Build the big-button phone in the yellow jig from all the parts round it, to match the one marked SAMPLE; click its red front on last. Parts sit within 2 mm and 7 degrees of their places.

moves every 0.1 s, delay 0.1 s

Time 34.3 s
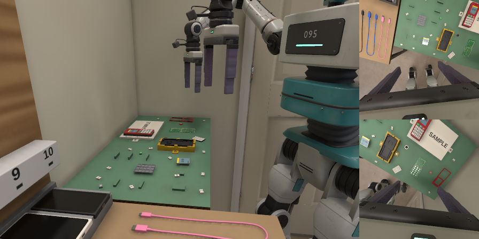C518 R514549518500600500471500596128e573444547 L527531420500600500471500596128e574460361

hold
B500500505
B500500517
B500500533
R500500498 L500500498 B500500548
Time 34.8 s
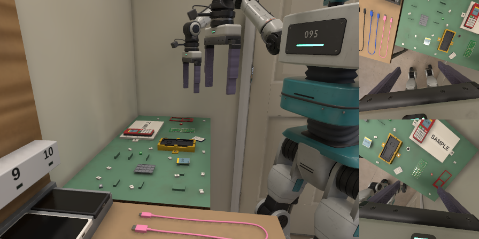C518 R509549509500600500465500593128e567444543 L529531412500600500465500594128e579460358

B500500559
R499500499 B500500565
B500500566
R500500500 B500500562
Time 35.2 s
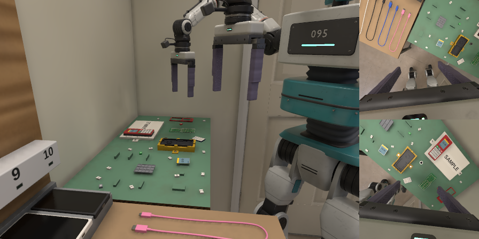C518 R499549482500600500447500585128e549444528 L538531392500600500447500585128e597460349

B500500554
B500500542
R500500501 B500500527
B500500511
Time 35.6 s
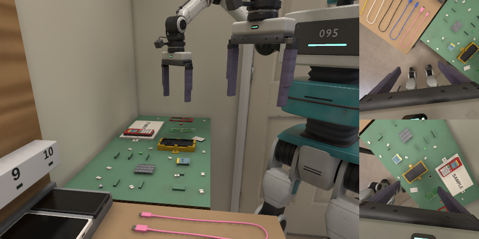C518 R496549467500600500438500578128e539444516 L544531381500600500438500578128e610460345

R500500502 L499500502
hold
L500500500
hold
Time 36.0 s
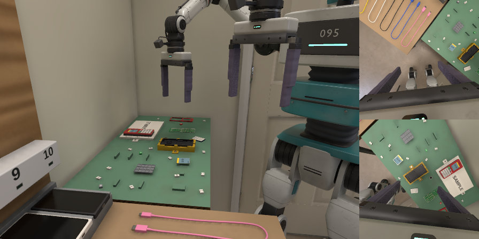C518 R496549468500600500438500578128e539444516 L544531382500600500438500578128e610460345

hold
hold
hold
L502506499500500500460
L505513496500500500460
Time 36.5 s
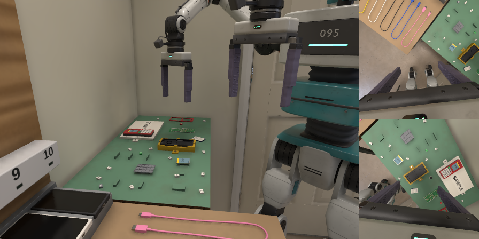C518 R496549467500600500438500578128e539444516 L545533381500600500438500578128e610460344

L514522490500499500460
L524531483
L534539475500499500500
L541544470500499500460e531512469
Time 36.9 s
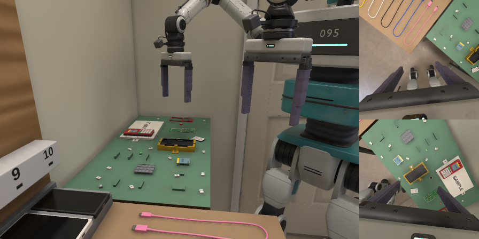C518 R496549467500600500438500578128e539444516 L557548372500600500436500577079e617464335

L544547469500499500460
L545548469500498499473
L544548469500498499500
L542546470
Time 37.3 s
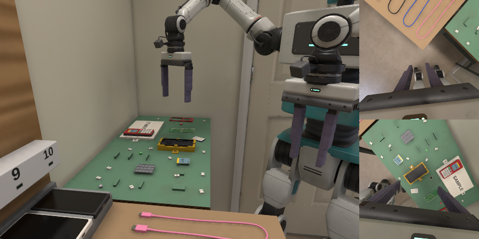C518 R496549467500600500438500578128e539444516 L576570358500600500435500576044e633472321

L537541474500499500500e529518485
L529534480e522513490
L517524488
L508515495
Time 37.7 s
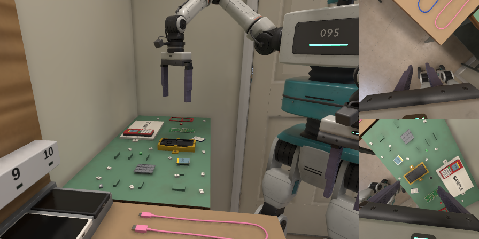C518 R496549467500600500438500578128e539444516 L587583351499600500434499575044e644479316

L503507497
L500502499
hold
hold
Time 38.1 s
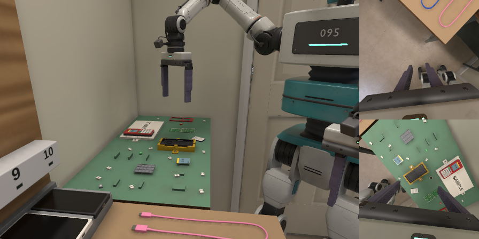C518 R496549467500600500438500578128e539444516 L587584350500600500434500575044e644480316

L500500500500499500500
hold
R500500501499501500500
R499499501498501500500
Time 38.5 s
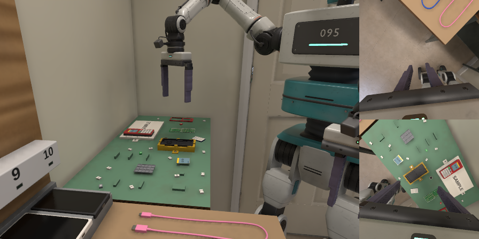C518 R496549468500600499438501579128e539444517 L587584350500600500433500575044e644480316

R498498502497502499500
R498498503496502499500
R498499503495503499500e503510517
R498499502494503499500
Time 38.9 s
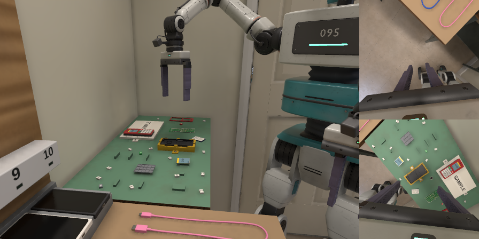C518 R495548469501600492441507581128e540447522 L588584350500600500433500575044e644480316

R499499501493503499500
R500500501492504498500e504516521
R500501499491504498500e503521523
R500501497490503497500e502524523
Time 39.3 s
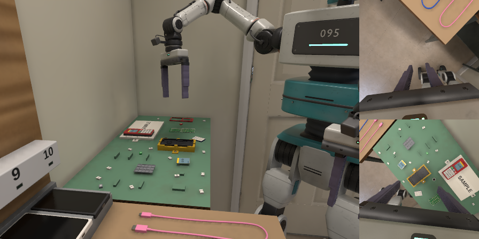C518 R494548468503598478446520582128e542454531 L587584350500600500433500575044e644480316

R501502494489502497500e502526522
R503503490488501497500e501529520 L500500500
R504504486488501496500e499533518
R506504481487500495500e497536515
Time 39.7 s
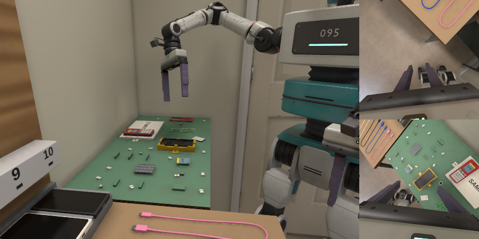C518 R496549464507592463449536578128e542467541 L588584350500600500433500575044e644480316

R507503476486498495500e495539511
R509501470486496495500e493540507
R511500465485494495500e490542502
R513497461485493495500e488541498
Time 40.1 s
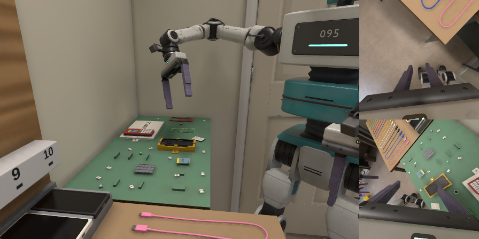C518 R499550451517581444448556565128e539485544 L587584350500600500433500575044e644480316

R514491459486492495500
R515486459487491495500
R517482459488490495500e483530483
R518477460489489495500e481522478
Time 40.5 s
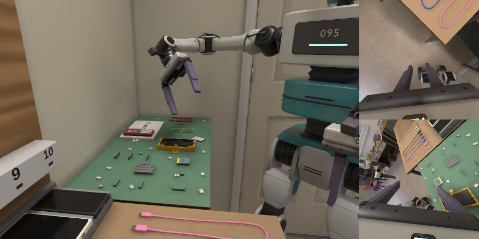C518 R507543431533565431445573541128e532501538 L587584350500600500433500575044e644480316

R520472460490488496500e479516473
R523470461491486497500e479513470
R526469462492484499500e478507466
R528468464493483500500e478502462
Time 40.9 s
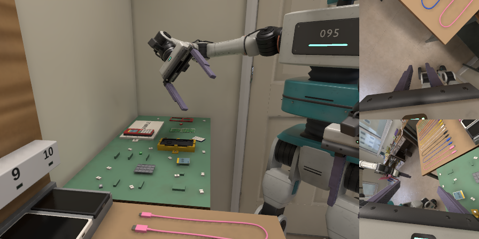C518 R518529413551555434440578518128e522506524 L587584350500600500433500575044e644480316

R530466467494483501500e479495460
R532466470496483503500e481488459
R533466474497482505500e484483460
R534467478499482506500e486476458
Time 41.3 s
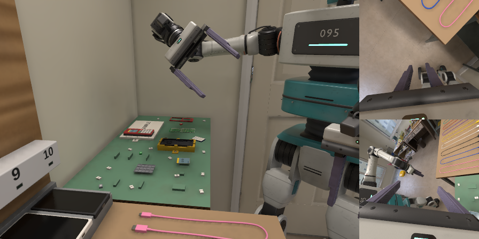C518 R532514401565555448434575497128e513502506 L587584350500600500433500575044e644480316

R534469482500483508500e490471460 Le502502499
R533471485501483510500e495466463
R532474489502484511500e499462463 Le497497501
R531477492504485511500e503461466
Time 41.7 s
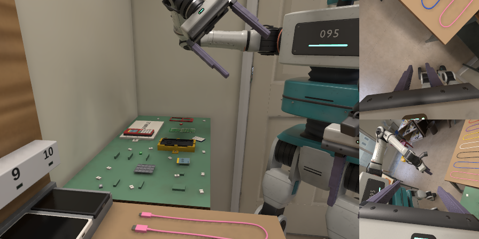C518 R545503395567565464427566483128e510487488 L588584350500600500433500575044e644480316

R528478495505487512500e508456470
R525480497505488514500e512457473
R523482500505490515500e516457476
R520483502506492514500e519458480
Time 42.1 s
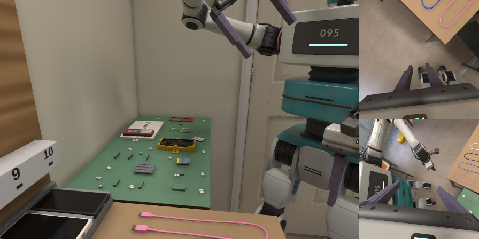C518 R557494394557580482419552473128e515467475 L587584350500600500433500575044e643480316

R516484503506493514500e522459483
R514485504506494514500e525461486
R512486505506495515500e527463488
R510486505506497514500e528466491
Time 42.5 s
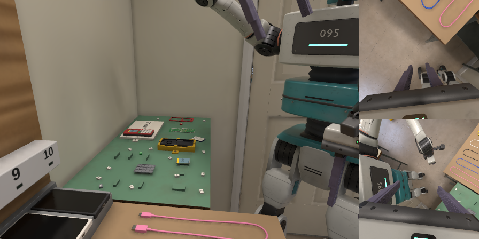C518 R564487396536593497411533469128e526450468 L587584350500600500433500575044e643480316

R509487506505498513500e528469493
R507488506505499513500e528473495
R506488506504500512500e528476496
R506489505504500511500e527479497
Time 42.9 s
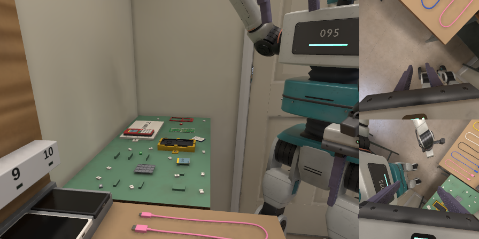C518 R567482398520598504407520470128e539437466 L587584350500600500433500575044e643480316

R505490505504500511500e526481497
R504491505503501510500e524484498
R503492504502501508500e521487500
R502492504502501507500e518490500
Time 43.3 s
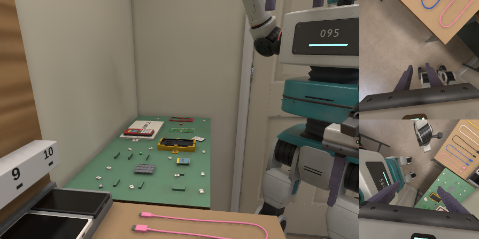C518 R568478400505600508404507472128e549430465 L588584350500600500433500575044e644480316

R502493503502501506500e516492499
R502495502501501505500e513493500
R502497502501501504500e509495500
R501498502
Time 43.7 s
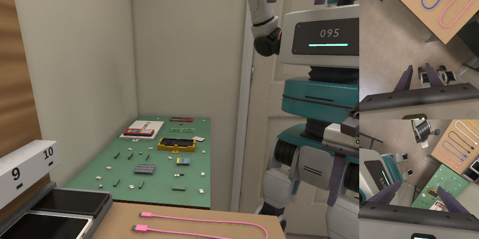C518 R569475401497599511404500473128e555427465 L587584350500600500433500575044e644480316

hold
hold
hold
R500500500500500501500 B500500498
B500500492
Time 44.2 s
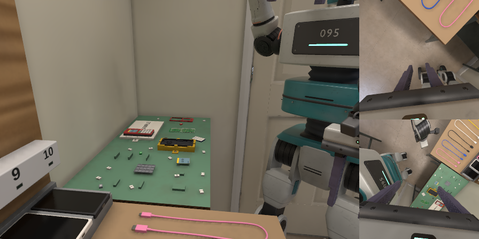C518 R569475401497599511404500474128e556427465 L587584350500600500433500575044e643480316

B500500483
B500500473
L499500501 B500500463
R500500501 B500500454
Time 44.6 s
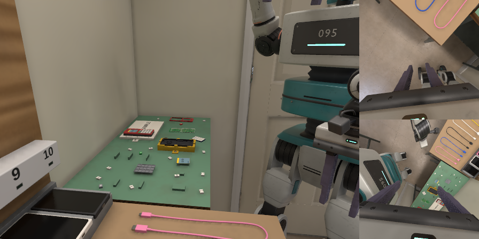C518 R566475407497599511402499481128e558427471 L580584354500600500440500580044e633480316

B500500446
B500500439
B500500433
R499500501 L499500500500501500500 B500500429
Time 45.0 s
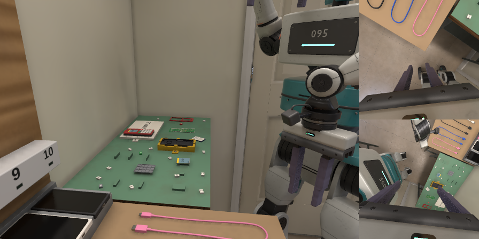C518 R561475418499599511400499497128e564427485 L566584364500600500453500588044e609480318

B500500425
B500500423
B500500422
B500500423
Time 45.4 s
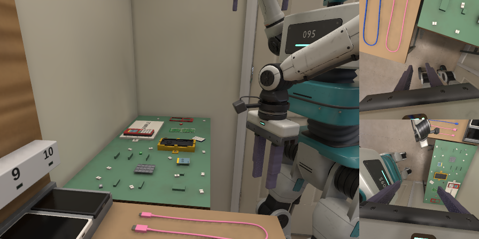C518 R556475439502599511403499524128e575427501 L547584385500600500479500598044e579480328

B500500425
B500500429
B500500433
B500500438
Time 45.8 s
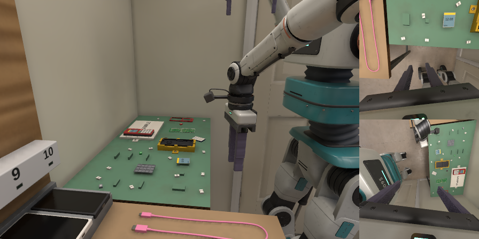C518 R557475454504599511410499543128e589427513 L537584404500600500499500600044e555480343

B500500445
R500500499 B500500453
B500500462
L501500499 B500500471
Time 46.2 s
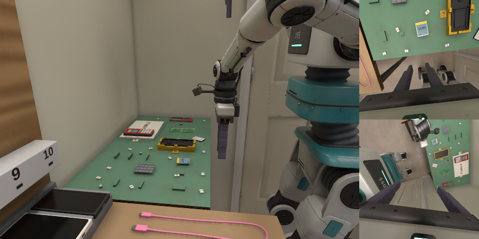C518 R560475468506599510418499558128e600427519 L532584421500600500516500599044e541480357

B500500481
L500500499500499500500 B500500491
R500500499 B501500493
B504500483
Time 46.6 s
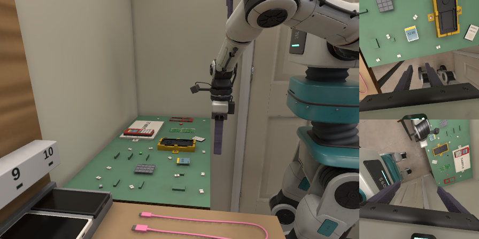C518 R561475471506599510421499561128e603427520 L531584425500600500519500598044e537480360

B508500467
R499500502 B511500453
L499500502 B513499442
B515499435
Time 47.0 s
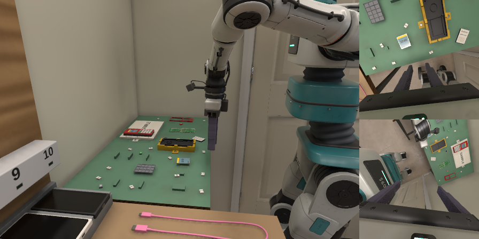C518 R560475480507599509428499569128e609427525 L526584438500600500530500595044e522480376

R501500501 L501500501500501500500 B516499432
B516499433
L500500500 B514499437
B512499446
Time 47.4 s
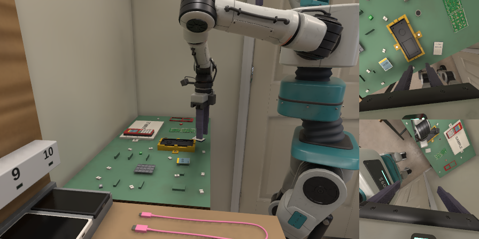C518 R563475497509599507444499583128e620427531 L520584464500600500550500587044e504480403

B510500458
L500500499 B507500472
R499500499 B503500487
R499500498 L500500498500499500500
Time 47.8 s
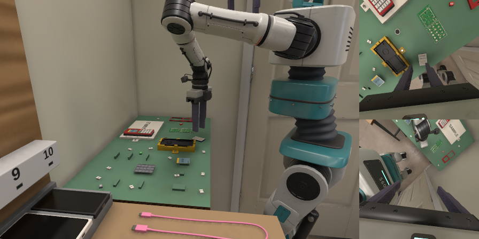C518 R566475506510599506454499589128e625427533 L519584478500600500560500580044e498480416

hold
hold
R500500501
hold
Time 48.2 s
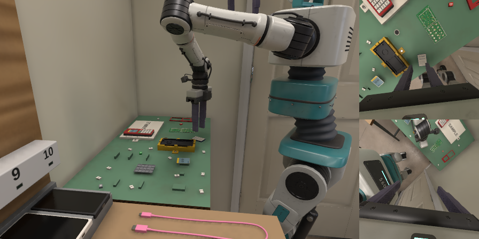C518 R566475506510599506454499589128e625427533 L520584477500600500559500581044e498480416

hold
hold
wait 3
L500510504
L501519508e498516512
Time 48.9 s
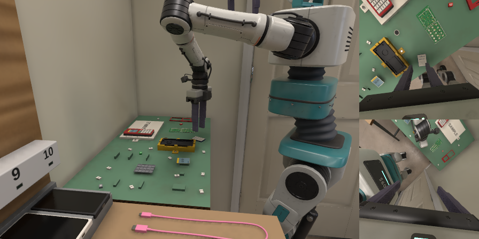C518 R566475506510599506454499589128e625427533 L519585478500600500559500581044e498481417

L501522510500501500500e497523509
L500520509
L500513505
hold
